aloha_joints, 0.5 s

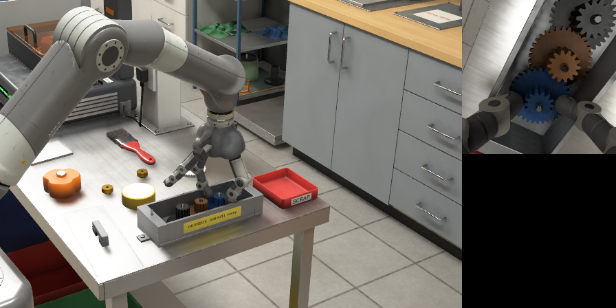R joints 3 39 17 83 -32 70 -115, 681 91 62, 0 0 -100, -39 92 0, 33, tips 0 -29 176, 30 118 163, 0 27 178, -30 122 160. Torso joints 742. Camera -233 -1142 919, 55 71 -44, 80 -60 2
[0.058, 0.687, 0.305, 1.446, -0.563, 1.227, -2.015, 0.22, 0.000, -0.029, 0.176, 0.030, 0.118, 0.163, 0.000, 0.027, 0.178, -0.030, 0.122, 0.160, 0.742]

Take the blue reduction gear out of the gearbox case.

[0.059, 0.686, 0.305, 1.446, -0.563, 1.227, -2.015, 0.14, 0.000, -0.023, 0.176, 0.030, 0.125, 0.157, 0.000, 0.021, 0.178, -0.030, 0.125, 0.157, 0.742]
